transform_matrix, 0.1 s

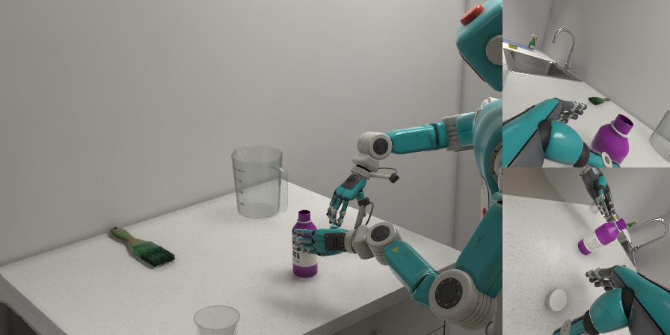R 318 -221 63, 0 1 -100, 71 71 0, 63, tips 10 -8 81, 14 69 82, 3 70 83, -8 70 80, -19 69 68. L 385 -37 117, 41 -89 -21, -91 -42 -1, 63, tips 10 8 81, 14 -69 82, 3 -70 83, -8 -70 80, -19 -69 68. Camera 310 1392 769, 13 -93 -34, -99 -12 -4
right matrix: -0.705 0.709 -0.003 0.318 0.709 0.705 0.006 -0.221 0.006 0.003 -1.000 0.063; gripper: 0.063; thumb: 0.010 -0.008 0.081; index: 0.014 0.069 0.082; middle: 0.003 0.070 0.083; ring: -0.008 0.070 0.080; little: -0.019 0.069 0.068
left matrix: 0.084 -0.906 0.414 0.385 -0.192 -0.422 -0.886 -0.037 0.978 -0.005 -0.210 0.117; gripper: 0.063; thumb: 0.010 0.008 0.081; index: 0.014 -0.069 0.082; middle: 0.003 -0.070 0.083; ring: -0.008 -0.070 0.080; little: -0.019 -0.069 0.068

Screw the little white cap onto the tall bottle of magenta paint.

right matrix: -0.705 0.709 -0.003 0.318 0.709 0.705 0.006 -0.220 0.006 0.003 -1.000 0.060; thumb: 0.010 -0.005 0.082; index: 0.014 0.066 0.083; middle: 0.003 0.067 0.083; ring: -0.008 0.067 0.080; little: -0.019 0.067 0.069
left matrix: 0.084 -0.907 0.414 0.386 -0.192 -0.422 -0.886 -0.039 0.978 -0.005 -0.210 0.117
